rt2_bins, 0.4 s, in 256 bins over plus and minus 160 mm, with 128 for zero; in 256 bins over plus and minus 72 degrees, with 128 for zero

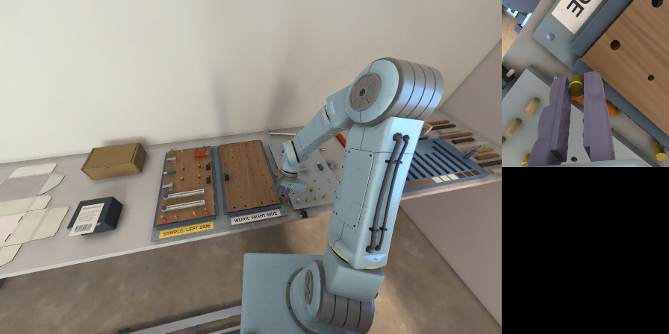R 390 73 56, -31 14 -94, 41 91 0, 11. Base. Head 2 49. Camera 18 187 656, 65 2 -76, 3 -100 0

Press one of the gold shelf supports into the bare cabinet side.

0 195 182 133 128 129 147 255 128 128 128 128 128
